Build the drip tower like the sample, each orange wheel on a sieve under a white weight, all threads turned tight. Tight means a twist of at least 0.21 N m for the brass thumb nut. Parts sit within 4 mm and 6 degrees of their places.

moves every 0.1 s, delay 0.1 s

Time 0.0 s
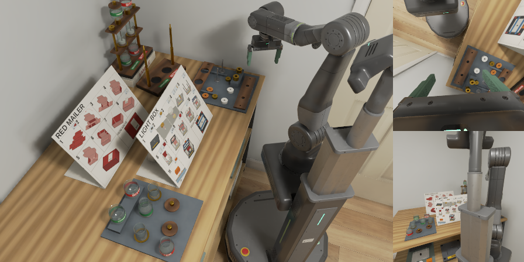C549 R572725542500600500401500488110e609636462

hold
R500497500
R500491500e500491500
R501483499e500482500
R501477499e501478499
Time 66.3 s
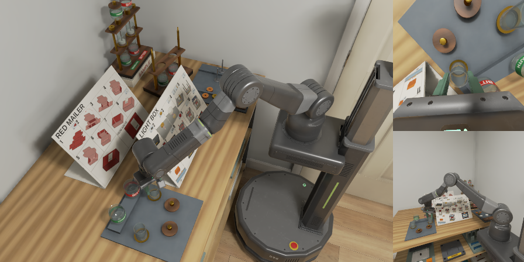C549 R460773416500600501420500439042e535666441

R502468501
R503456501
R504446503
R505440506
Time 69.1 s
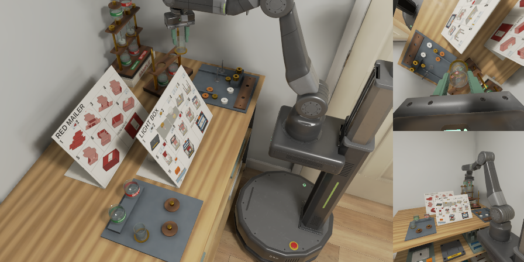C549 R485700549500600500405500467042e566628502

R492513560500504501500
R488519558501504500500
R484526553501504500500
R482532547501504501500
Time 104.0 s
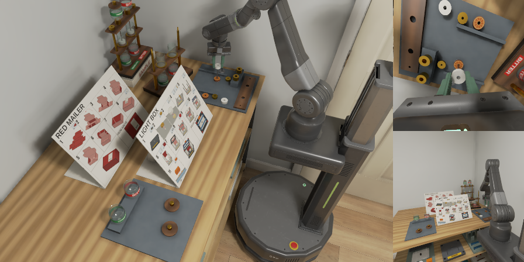C549 R528764585500600499400500495030e564639531

R500504499
R501504499
R501504499
R501505499
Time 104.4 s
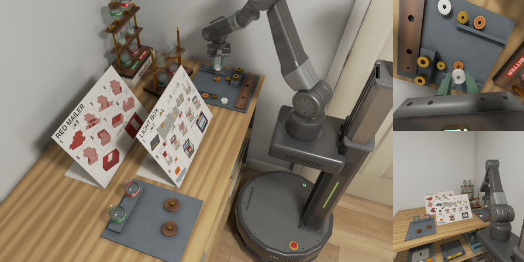C549 R528766585500600499400500495030e563640532

R500504499
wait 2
R501499499
hold
R501502499
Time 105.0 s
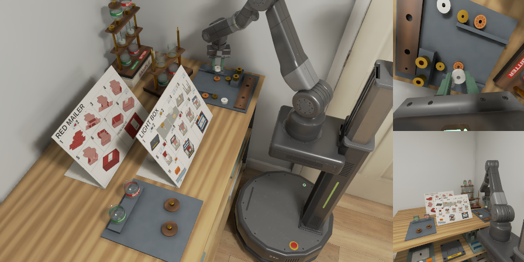C549 R527767585500600499400500495030e562641533

R501508499
R501516499
R500523499
R500524499
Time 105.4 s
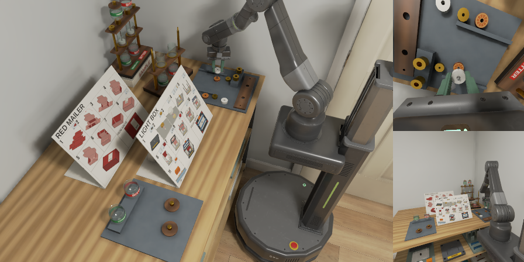C549 R528770585500600499400500495030e560643534

R501518499
R501512499
R501508499
R501505499
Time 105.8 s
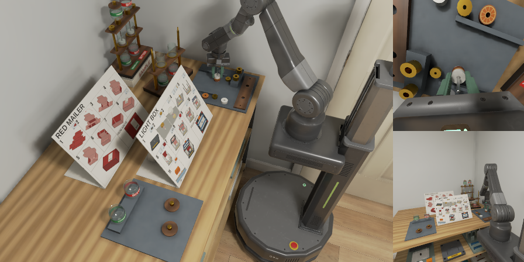C549 R527780585500600499400500495030e557647538

hold
hold
hold
R500499499500500499511
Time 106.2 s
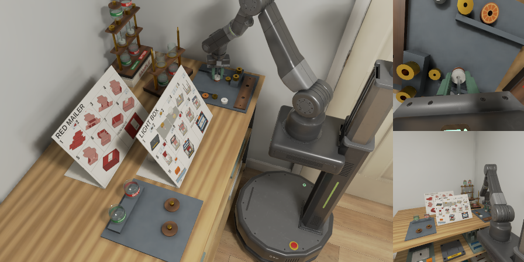C549 R528782585500600499400500495030e556648538

hold
hold
hold
hold
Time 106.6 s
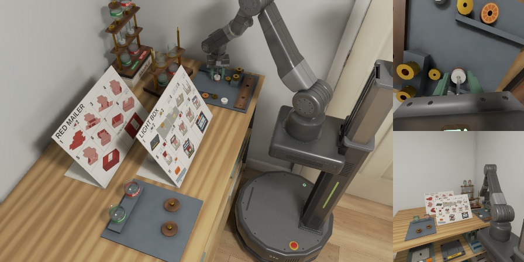C549 R527782585501600499400501495041e556648538

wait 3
R501494499
R501486499
R501476499
R501470499500497500500
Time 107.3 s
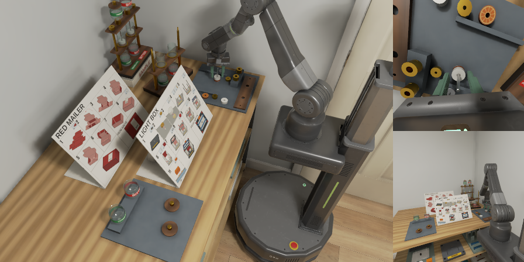C549 R528777585501600499400500495041e557647537

R500472499500484500500
R500477499500470500482
R500483499500463500500
R501487499500462501500
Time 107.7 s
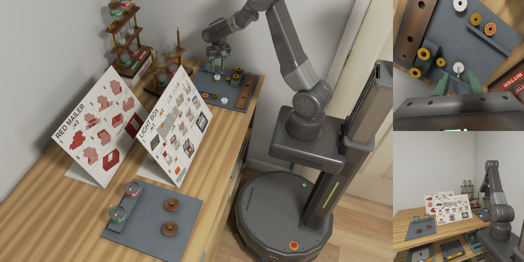C549 R527766585500600500407500465037e562641533

R501490499500466501500
R501492499501472500500
R500494499501480500500
R500496499500488500500
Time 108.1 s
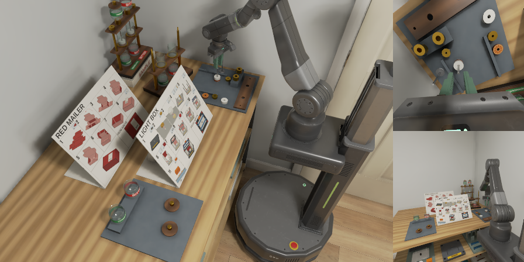C549 R528762585500600500433500425023e564638531

R501497499500494500500
hold
hold
hold
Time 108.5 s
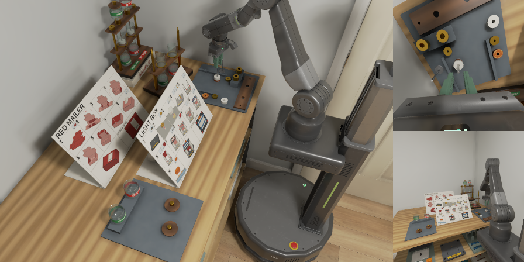C549 R528762585500600500440500420023e564638530

R500507499
R500513499
R501515499
R501513499
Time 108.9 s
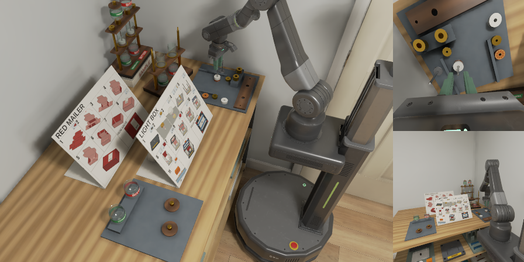C549 R527766585500600500440500420023e563639532

R501507499
hold
R501499499
R501499499500500500477
hold
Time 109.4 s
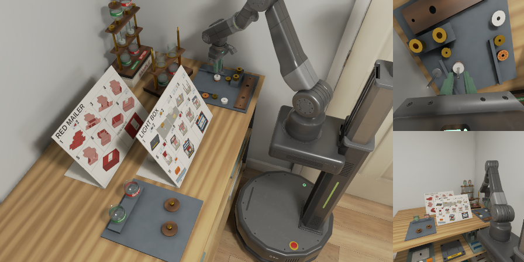C549 R528769585500600500440500420023e561641533

hold
hold
hold
hold
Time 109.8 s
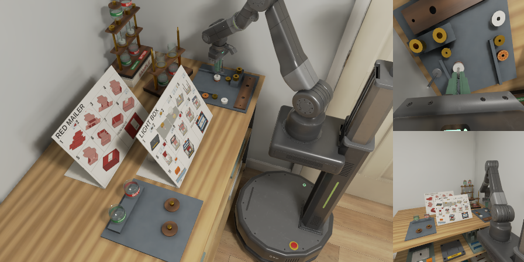C549 R528769585500600500440500420005e561641533

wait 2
R500492499
R500484499
R496473499
R490464498
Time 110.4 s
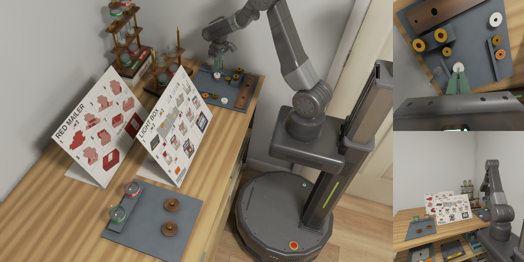C549 R527764585500600500440500420005e563640532

R481456498
R472452498
R466452497
R463453497
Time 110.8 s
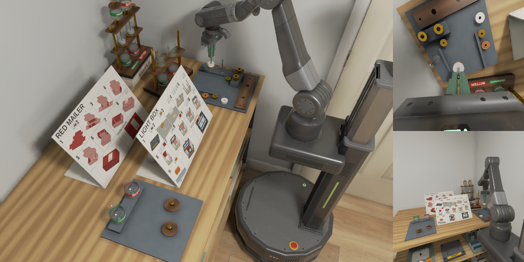C549 R519747585500600500440500420005e566635526

R462455498
R461457498
R458458500
R456461503
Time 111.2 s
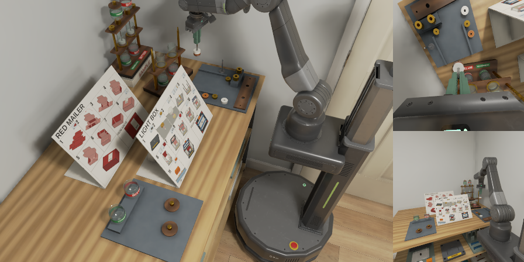C549 R502727585500600500440500420005e562635522

R454468509
R454477514
R459492518
R467504519
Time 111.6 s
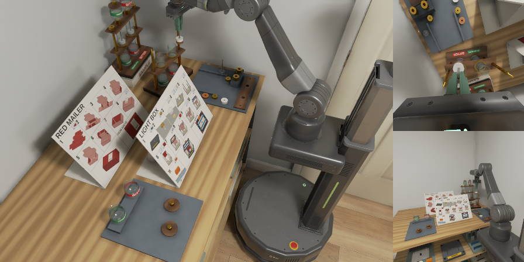C549 R481713588500600500440500420005e550646526

R480511513
R492512506
R499507501
hold
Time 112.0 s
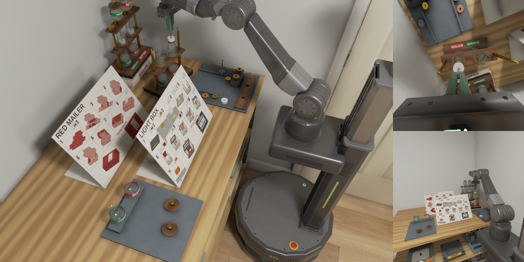C549 R471717594500600500440500420005e540658532

hold
hold
R501500499
R501502499
R500504499
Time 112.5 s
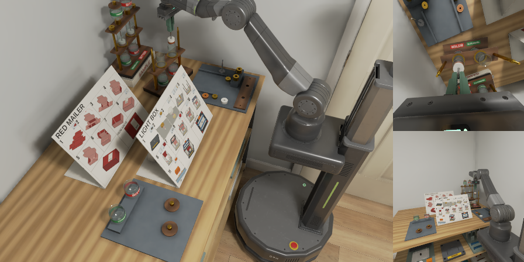C549 R471717594500600500440500420005e540658532

R500505499
R501505499
R501504499
R501504499
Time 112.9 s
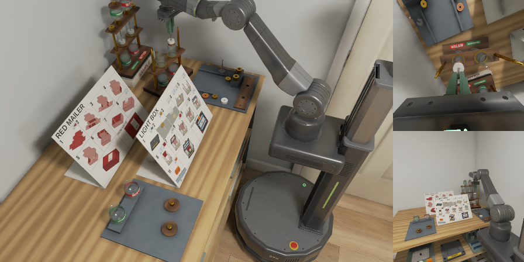C549 R471720594500600500440500420005e540659532

R501505499
R501505499
R501503499
hold
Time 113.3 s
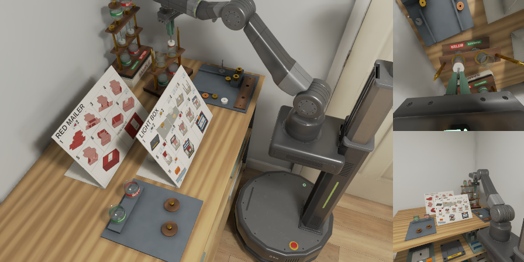C549 R471722594500600500440500420005e540659532

hold
R501504499
R501511499
R501519499
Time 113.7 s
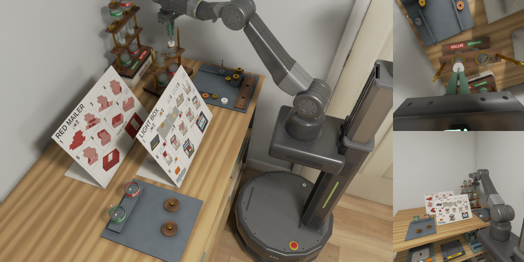C549 R471724594500600500440500420005e540659532

R501523499
R501519499
R501513499
R501509498
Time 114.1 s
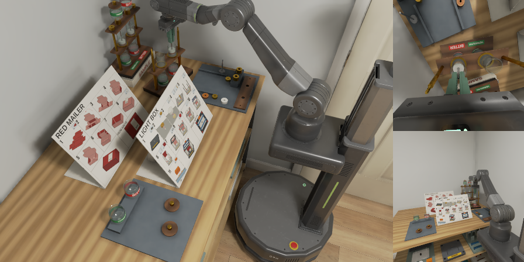C549 R471733595500600500440500420005e539660533

R501506499
R501503499
hold
hold
R500500499500500500510
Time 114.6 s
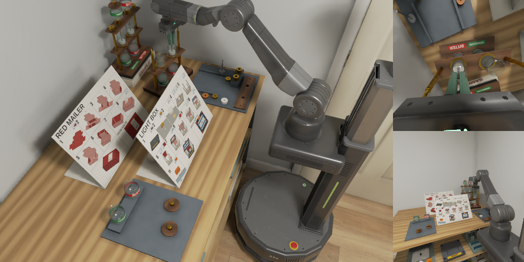C549 R471736594500600500440500420005e539660533

R500500499500500500509
hold
R501500499
hold
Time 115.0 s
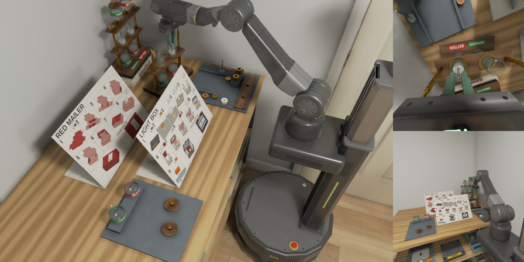C549 R471736594500600500440500420015e539661533

hold
hold
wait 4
R501492499
R502484498
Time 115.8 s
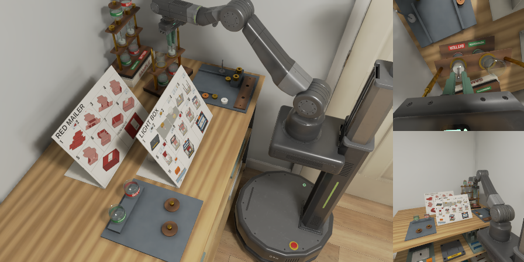C549 R471736594500600500440500420014e539661533

R504474497
R509468494500498500500
R523473484500484500500
R537486475500470500525
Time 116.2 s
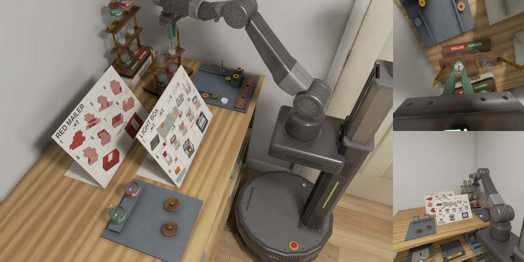C549 R474724593500600500443500418014e541657531

R540506470500466500500
R536524469500466500500
R530535471500462499500
R526539473500457499500
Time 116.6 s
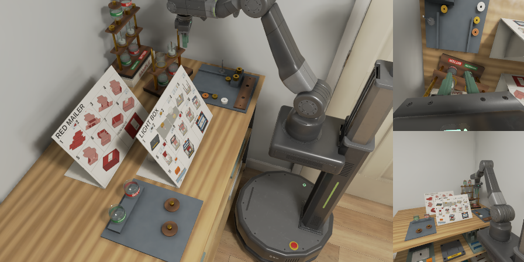C549 R490730580499600500493500400038e554640523

R524543473500456500500
R524546473500458500500
R523547473500458500500
R522547473500458500500
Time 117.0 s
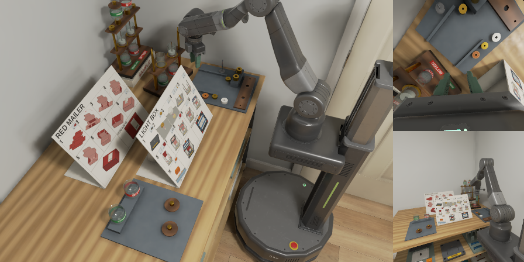C549 R501750568500600500555500417039e557637518

R520545476500457500500
R518542479500458500500
R515537482500472500500
R512532485500488500500
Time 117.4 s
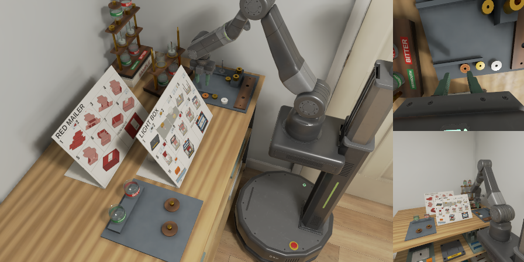C549 R509770558500600500594500465039e553640518

R508524490
R505516495
R503508498500500501500
hold
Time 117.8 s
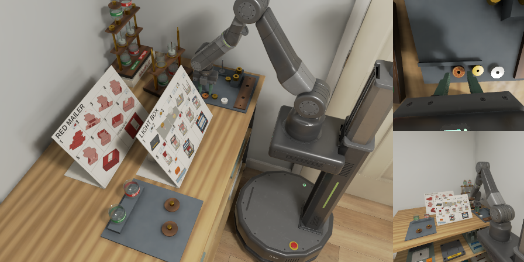C549 R512780555500600500595500470039e548643519

R500498500500500500500
hold
hold
R501505500
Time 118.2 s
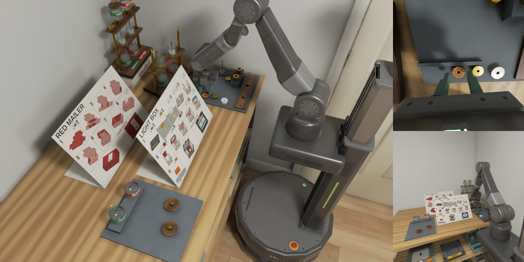C549 R512779555500600500595500470039e548644519

R501510500
R501512499
R501511499
hold
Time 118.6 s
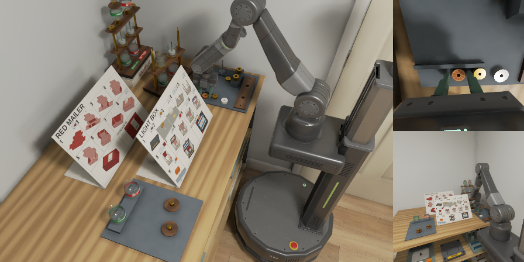C549 R512784555500600500595500470039e546646520

R501501500
R501499500500500500461
hold
hold
R501500499
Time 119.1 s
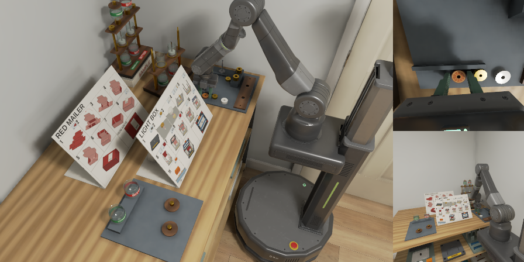C549 R512785555500600500595500470039e545647520

hold
hold
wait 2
R501492499
R501484501
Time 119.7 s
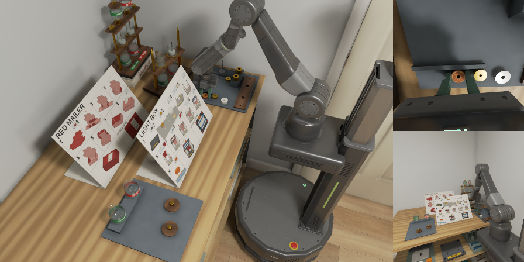C549 R512785555500600500595500470030e545647520

R504475507
R507469515500502500500
R510473520500515500500
R511481521500530500500
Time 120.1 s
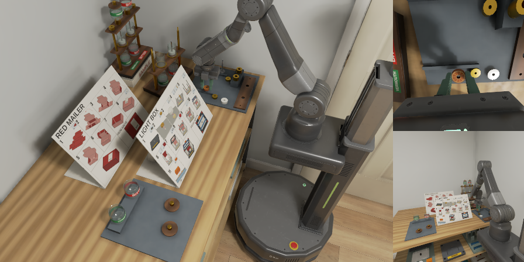C549 R514773559500600500594500466030e552641520

R510487521500540500500
R509489520500545500500
R510490520500547500500
R511490521501548499500
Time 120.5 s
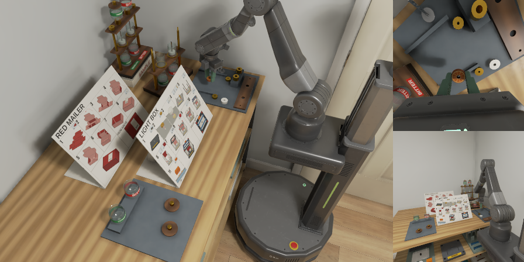C549 R518768569499600499556500417030e557639523

R512491524501548499500
R512491525500548500500
R513491527500548501500
R514491527500547500500
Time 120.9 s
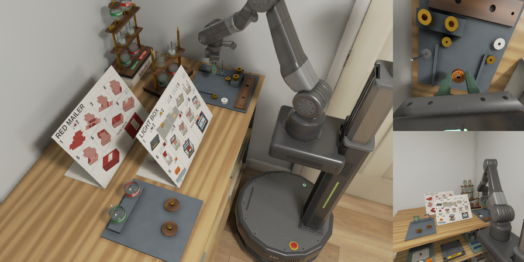C549 R523764580500600500486500401030e561638528

R513492526500547500500
R512493524500548500500
R511494522501548500500
R510495520501548500500
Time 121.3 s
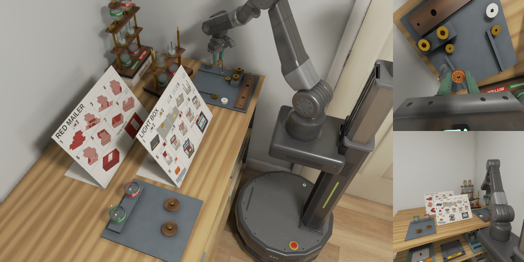C549 R528761592500600500423500436030e565639533

R509495518500547500500
R509496517500545500500
R510498519500534500500
R510499521500520500500
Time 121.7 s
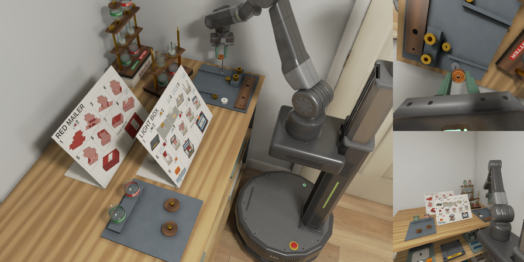C549 R532759599500600500400500493030e566641537

R509502517500509500500
R506506510501503500500
R503504504
hold
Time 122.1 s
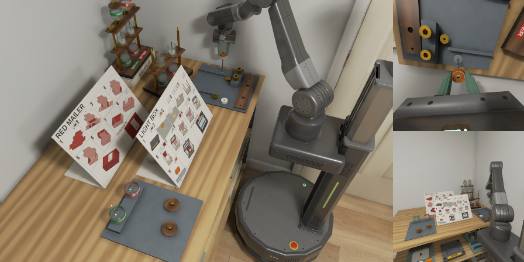C549 R535761607500600500401500513030e567643542

hold
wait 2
R500501497
R500502495
R500502494
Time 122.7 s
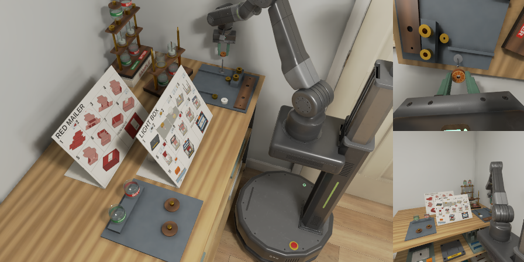C549 R535761607500600501401500513030e567643543

R500502494
R500502494
R500502494
R500502494
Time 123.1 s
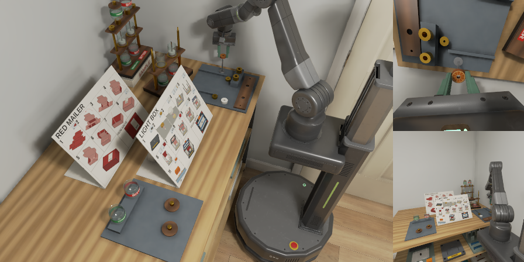C549 R535763605500600501401500513030e567643542

R500502495
R500502497
R501502498
R501503499
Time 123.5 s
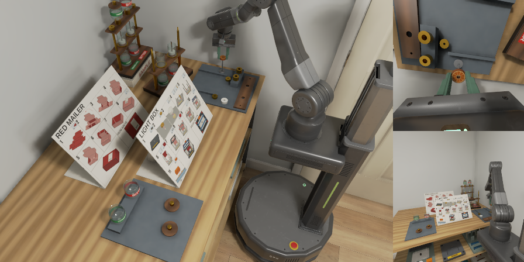C549 R535764603500600501401500513030e566643541

R500504499
R500505499
R501505498
R501504498
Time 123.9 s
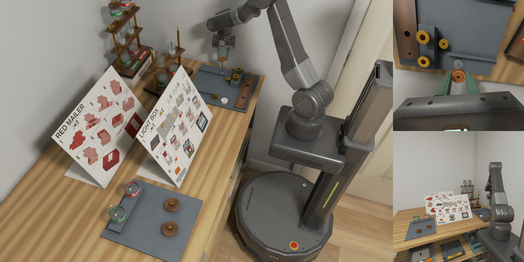C549 R535766603500600501401500513030e565644542

hold
hold
hold
R500506499
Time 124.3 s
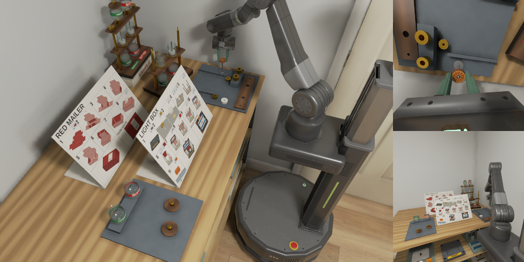C549 R535767603500600501401500513030e565645543

R500514499
R500523499
R501528499
R501525499500500501500
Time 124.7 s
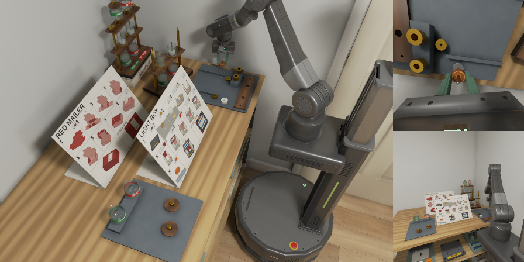C549 R535775603500600500401500513030e563648545

R501518499
R501512499
R501508499
R501503499
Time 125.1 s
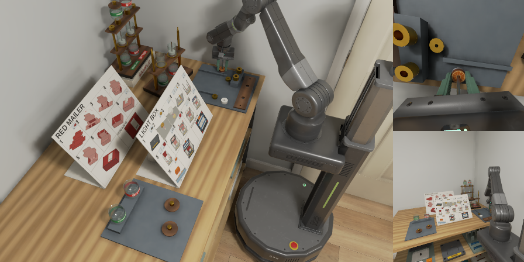C549 R535783603500600500401499513030e560653549

hold
hold
R500500498500500500511
hold
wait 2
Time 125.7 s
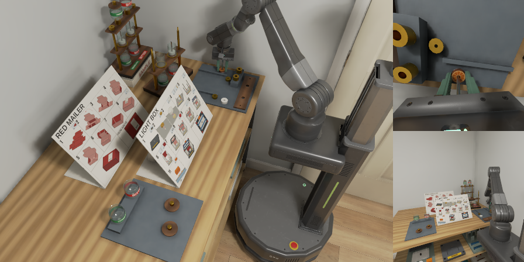C549 R535784603500600500401500513030e560654549

hold
hold
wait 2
R501492499
R501484499
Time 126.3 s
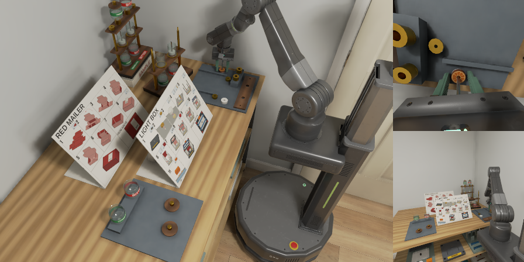C549 R535784603500600500401500513041e560654549

R501474494
R500468487
R500468471500496500500
R500474456500493500509
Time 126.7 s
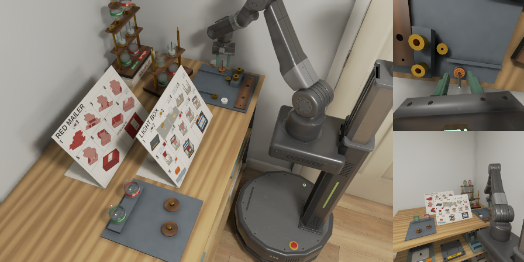C549 R535772599499600500401499512041e563647544

R500484447500490500500
R501493443500489499500
R501500442500489499500
R500504442499489500500
